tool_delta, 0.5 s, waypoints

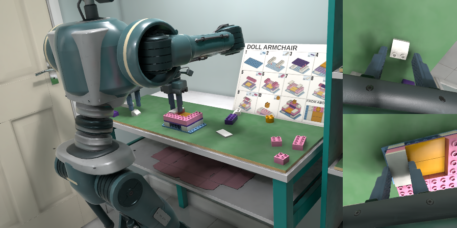R -36 456 1293, 0 100 0, 71 0 -70, 31. L -229 476 1449, 0 100 0, -53 0 -85, 44. Base. Camera 531, -4 35 94, 99 12 0

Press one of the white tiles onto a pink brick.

R500500499500500499515 L500500499500500500501 B501500500
